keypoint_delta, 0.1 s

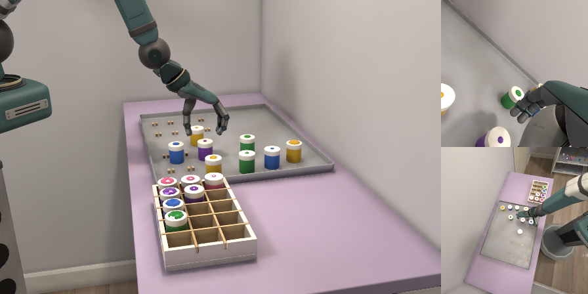R -51 418 1189, 0 100 0, 99 0 16, 62, tips 15 8 125, 21 85 125, 4 85 126. Base. Camera 504, -1 37 93, 100 2 0

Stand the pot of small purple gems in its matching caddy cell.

R501506501507500500492500498t500503500i500495500m501495500 B500500500
